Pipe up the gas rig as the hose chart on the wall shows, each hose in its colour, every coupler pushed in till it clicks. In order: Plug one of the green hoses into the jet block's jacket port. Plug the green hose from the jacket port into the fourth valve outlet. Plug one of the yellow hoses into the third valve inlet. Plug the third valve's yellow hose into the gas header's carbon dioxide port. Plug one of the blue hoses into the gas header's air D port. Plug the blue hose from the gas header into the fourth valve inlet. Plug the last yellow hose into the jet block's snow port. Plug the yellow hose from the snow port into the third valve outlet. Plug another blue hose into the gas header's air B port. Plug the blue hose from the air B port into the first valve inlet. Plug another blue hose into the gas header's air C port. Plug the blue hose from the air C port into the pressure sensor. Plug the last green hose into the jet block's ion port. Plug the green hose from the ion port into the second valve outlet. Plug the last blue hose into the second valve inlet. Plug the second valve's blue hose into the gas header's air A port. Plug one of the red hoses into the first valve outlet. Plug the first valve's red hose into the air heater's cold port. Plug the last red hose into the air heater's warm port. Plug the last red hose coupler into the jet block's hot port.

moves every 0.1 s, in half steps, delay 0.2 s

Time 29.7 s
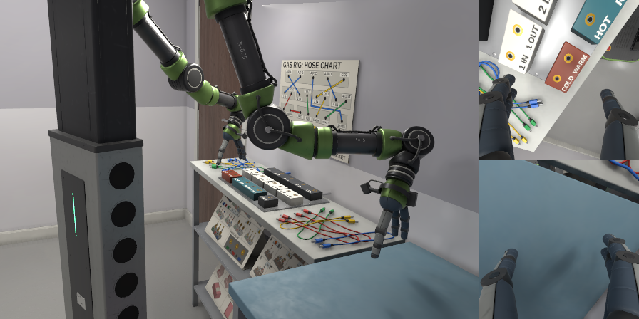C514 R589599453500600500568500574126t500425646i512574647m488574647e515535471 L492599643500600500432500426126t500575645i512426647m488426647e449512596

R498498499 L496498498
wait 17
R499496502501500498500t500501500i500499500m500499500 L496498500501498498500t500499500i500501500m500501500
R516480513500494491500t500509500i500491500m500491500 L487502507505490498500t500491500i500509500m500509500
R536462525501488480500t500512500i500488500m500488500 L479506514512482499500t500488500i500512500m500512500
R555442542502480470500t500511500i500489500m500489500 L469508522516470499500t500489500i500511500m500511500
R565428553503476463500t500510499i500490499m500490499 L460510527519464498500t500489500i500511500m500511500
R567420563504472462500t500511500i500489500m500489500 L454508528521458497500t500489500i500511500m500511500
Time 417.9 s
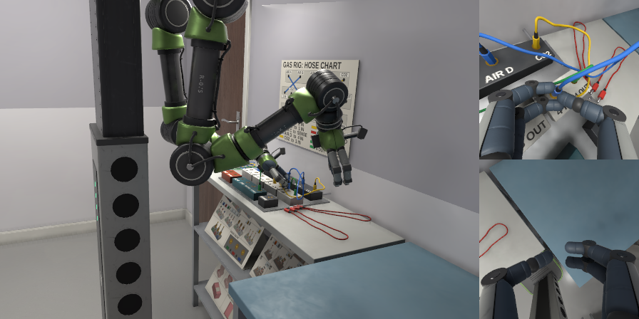C514 R562569466524594477492478403015t500483630i512516631m488516630e473556465 L547608583564568466471481406000t500506628i512486633m488501627e447557570

hold
hold
hold
hold
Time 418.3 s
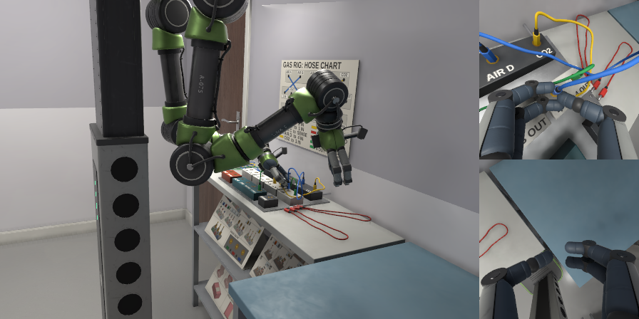C514 R562569466524594477492478403015t500483630i512516631m488516630e473556465 L546608583562572467472481406000t500506628i512486633m488501627e447557570

L496502500
L496504500
L493508501
L492510503
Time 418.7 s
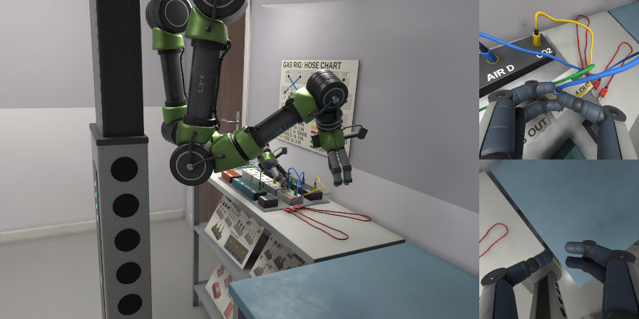C514 R562569466524594477492478403015t500483630i512516631m488516630e473556465 L546608583562572467472482406000t500506627i512486633m488501627e447557570

hold
L496508500
hold
hold
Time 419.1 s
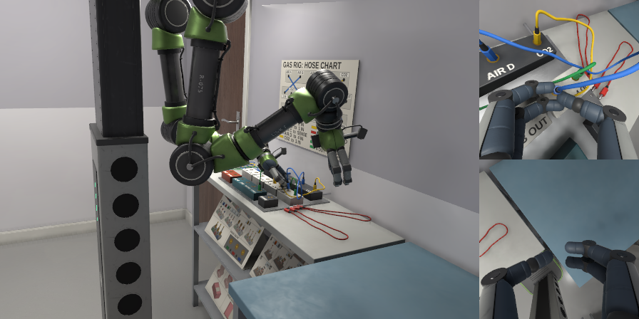C514 R561569466524594477492478403015t500483630i512516631m488516630e473556465 L546609584562571467472482406000t500506627i512486633m488501627e447557570

hold
L496504498
L497506501
L496508503
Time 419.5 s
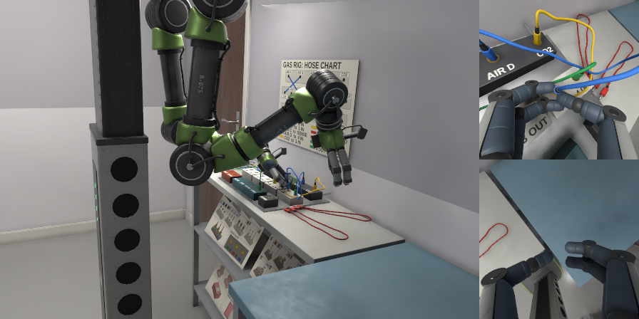C514 R561569466524594477492478403015t500483630i512516631m488516630e473556465 L546609584562572468472482406000t500505627i512486633m488501626e447557570

L498508499
L500508496
L496508494
L494508495
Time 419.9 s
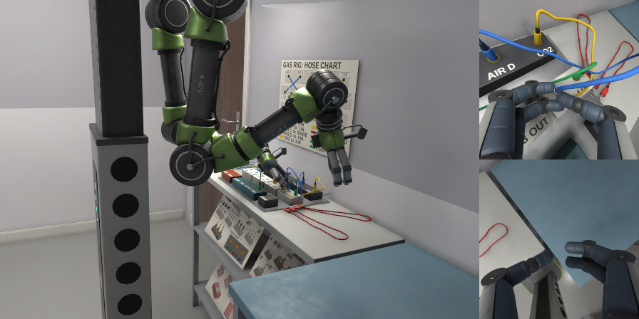C514 R561569466524594477492478403015t500483630i512516631m488516630e473556465 L546609584562572467472482406000t500505627i512486633m488501626e447557570

L490508497
L490508502
L493506501
L496506498
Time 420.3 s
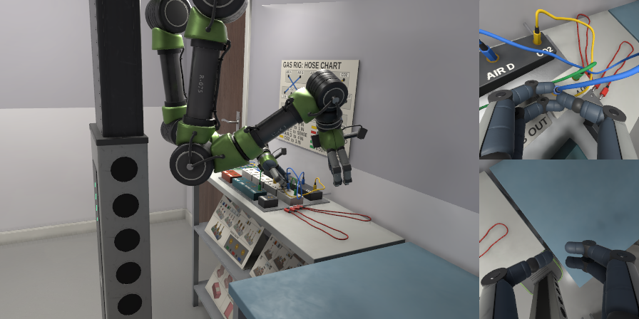C514 R562569466524594477492478403015t500483630i512516631m488516630e473556465 L546609584562571468472482406000t500505627i512486633m488501626e447557570

hold
hold
hold
hold
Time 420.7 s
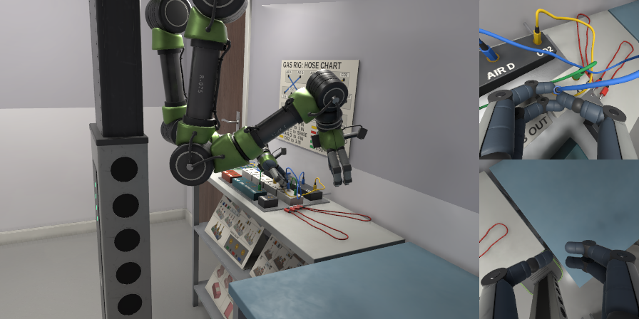C514 R561569466524594477492478403015t500483630i512516631m488516630e473556465 L546609584562572468472482406000t500505627i512486633m488501626e447557570

L498504499t500485489m500506496
L497500501t500490493i500516490m500501499
Lt500502499i500507495m500491502
L498498499t500510502i500500497m500485504
L504490497t500511503i500499498m500486504
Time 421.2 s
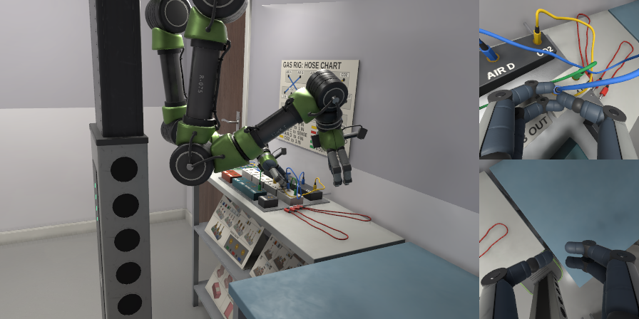C514 R561569466524594477492478403015t500483630i512516631m488516630e473556465 L546609584562572467472482406000t500505627i512486633m488500626e447557570

L509480496t500510503i500497499m500490503
L509480496t500504501i500498500
Li500499500
Lt500499500
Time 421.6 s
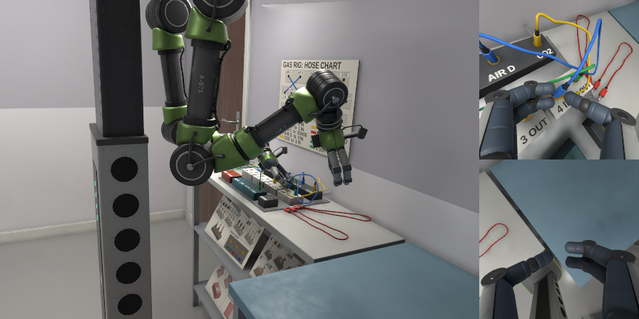C514 R561569466524594477492478403015t500483630i512516631m488516630e473556465 L547607584561572468472481406014t500517629i512485630m488486630e447557570

hold
hold
L498498499
Lt500497500i500503500m500503500
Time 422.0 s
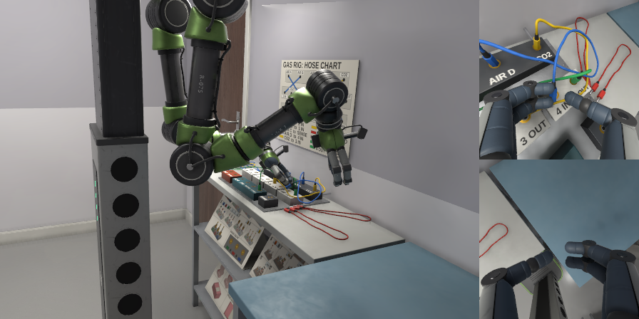C514 R561569466524594477492478403015t500483630i512516631m488516630e473556465 L547606583561572468472481406014t500516629i512485630m488485630e447557570

L499498497t500495500i500505500m500505500
L499500497t500495500
Lt500495500i500505500m500505500
Lt500495500i500505500m500505500
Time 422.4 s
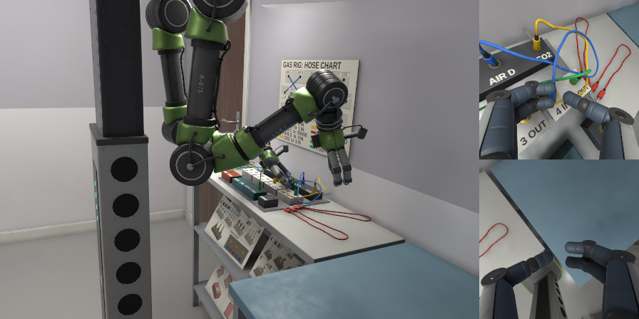C514 R561569466524594477492478403015t500483630i512516631m488516630e473556465 L547606583561572467472481406008t500513629i512488630m488488630e447557570

Lt500495500i500505500m500505500
Lt500496500i500505500m500505500
L500502500t500496497i500503498m500503498
L500506500t500489492i500508495m500508495
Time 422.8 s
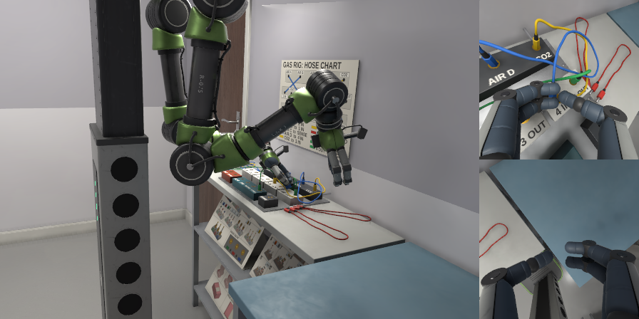C514 R561569466524594477492478403015t500483630i512516631m488516630e473556465 L547606583561572467472481406000t500507629i512493630m488494630e447557570

L500510500t500484487i500513492m500513492
L499514502t500487490i500510494m500510494
L499514502t500493495i500506497m500506497
L501512503t500494497
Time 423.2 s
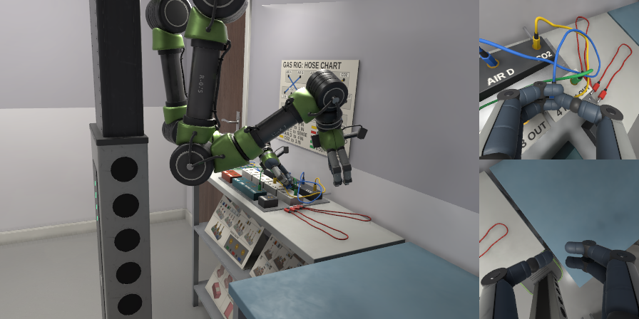C514 R561569466524594477492478403015t500483630i512516631m488516630e473556465 L548608583561572467472481406000t500501625i512498628m488498628e448557570

L499510502t500488491i500510494m500510494
L495508502t500486489i500512493m500511494
L496508500m500511494
L498506499
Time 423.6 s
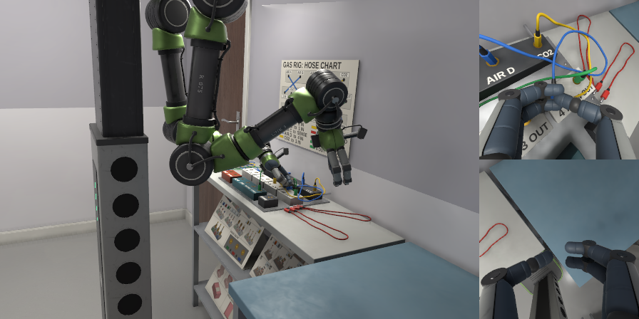C514 R561569466524594477492478403015t500483630i512516631m488516630e473556465 L548609584561572468472481406000t500501625i512499628m488499627e448557571

Li500511493m500510495
hold
hold
L499498497t500490492i500509494m500507496
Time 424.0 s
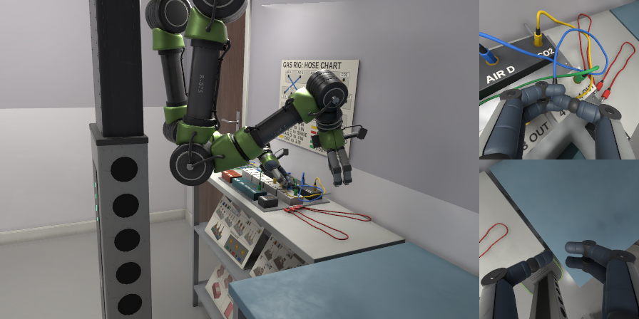C514 R561569466524594477492478403015t500483630i512516631m488516630e473556465 L548610584561572468472481406000t500500625i512500628m488502626e448557571

L499494497t500500498i500500498m500497500
Lt500513504i500488502m500485504
L499494497t500519505i500484503m500484504
L496494498i500485503m500481504
